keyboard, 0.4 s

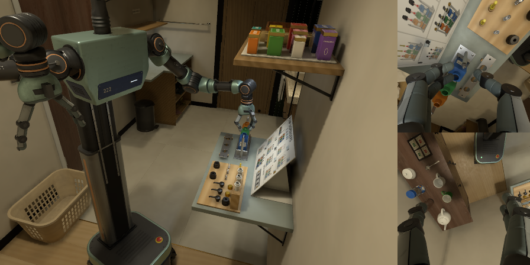R -357 331 555, 0 100 0, 57 0 82, 126, tips 0 -75 146, 12 74 147, -12 74 147. L 270 673 1210, 7 100 2, -97 7 -23, 34, tips 0 26 146, 12 -25 147, -12 -25 147. Base. Camera 882, 1 51 86, 100 -3 0

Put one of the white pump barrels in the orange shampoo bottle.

L> a20 f10 s95 e5 x1
